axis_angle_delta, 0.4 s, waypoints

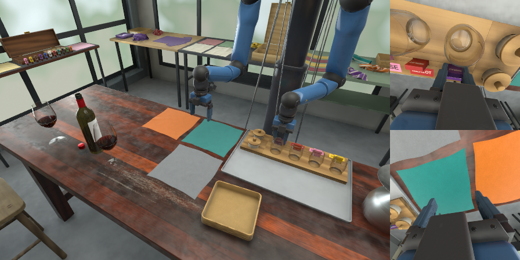R 450 -250 125, 0 0 -100, 0 -100 0, 94. L 312 129 45, 0 0 -100, 10 -99 0, 35. Base. Camera 1229 299 724, -65 -49 -59, -59 80 -1

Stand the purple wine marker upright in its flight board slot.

right position: 0.0 0.0 0.0
left position: 0.0 0.0 -0.4; gripper: 2.9
